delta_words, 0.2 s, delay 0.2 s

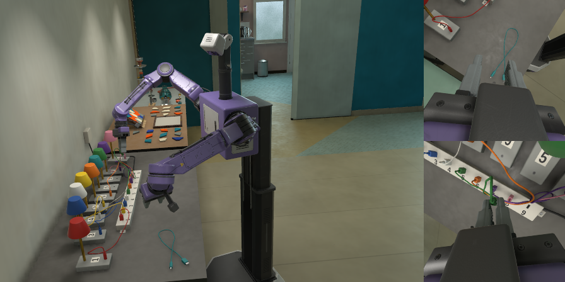R -508 738 1834, 2 92 -39, -61 32 72, 10. L -230 640 1116, -29 77 58, 87 -5 50, 40. Base. Camera 1757, -2 36 93, 100 4 0

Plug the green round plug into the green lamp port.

R left 41 down 35 away 30 tipnear 4 ccw 12 tipleft 16 close 10 L right 0
